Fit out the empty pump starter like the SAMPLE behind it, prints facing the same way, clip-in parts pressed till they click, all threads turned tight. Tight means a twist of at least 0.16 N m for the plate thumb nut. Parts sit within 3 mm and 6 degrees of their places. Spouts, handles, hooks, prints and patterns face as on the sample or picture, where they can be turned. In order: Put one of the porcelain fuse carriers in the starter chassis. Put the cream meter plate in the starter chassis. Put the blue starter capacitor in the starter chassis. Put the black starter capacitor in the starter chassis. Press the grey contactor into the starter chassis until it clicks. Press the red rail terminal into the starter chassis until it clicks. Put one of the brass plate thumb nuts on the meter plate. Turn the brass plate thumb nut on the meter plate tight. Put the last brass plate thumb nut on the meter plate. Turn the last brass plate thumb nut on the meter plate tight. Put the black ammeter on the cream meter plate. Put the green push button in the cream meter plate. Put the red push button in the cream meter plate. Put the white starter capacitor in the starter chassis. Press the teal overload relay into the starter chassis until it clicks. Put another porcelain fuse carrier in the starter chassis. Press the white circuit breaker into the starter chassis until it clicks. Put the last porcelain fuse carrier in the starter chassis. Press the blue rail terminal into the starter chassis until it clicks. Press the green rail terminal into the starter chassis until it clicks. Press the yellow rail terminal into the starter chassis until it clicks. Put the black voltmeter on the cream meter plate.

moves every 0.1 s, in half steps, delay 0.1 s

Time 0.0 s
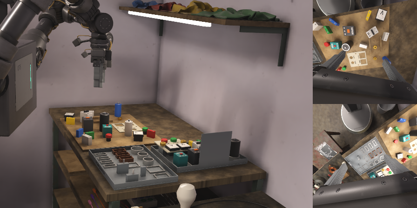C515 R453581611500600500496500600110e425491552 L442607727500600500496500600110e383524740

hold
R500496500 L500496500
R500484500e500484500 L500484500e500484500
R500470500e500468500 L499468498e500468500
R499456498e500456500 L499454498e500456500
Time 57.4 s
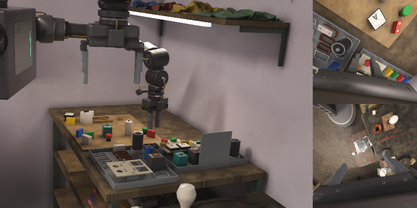C515 R478552478501600500595499530110e417481465 L506636661500600500572500570030e461542693

L493532623501478502500
L494530605500482500500
L496524581500486500500
L497516550500492500500
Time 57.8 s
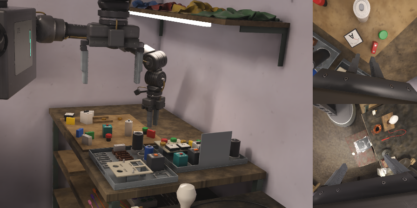C515 R478552478501600500595499530110e417481465 L505641683500600500562500579030e455545706

L499508526500496500500
hold
hold
hold
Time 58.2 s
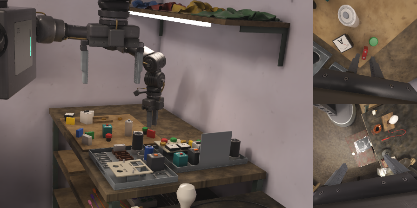C515 R478552478501600500595499530110e417481465 L505644692500600500557500582030e453547709

L500500500
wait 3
L500500497
hold
hold
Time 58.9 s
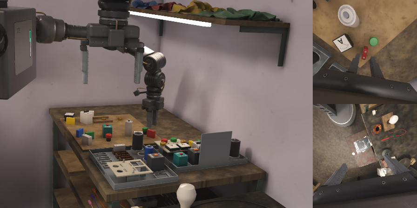C515 R478552478501600500595499530110e417481465 L505644692500600500557500582030e453547709

hold
L498506501
L498512501500502500500
L498526501
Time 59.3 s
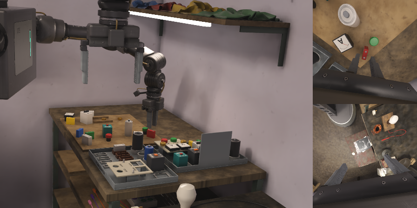C515 R478552478501600500595499530110e417481465 L505645692500600500558500582030e453547709

L500536500
L500540500
L500532500
L499520498
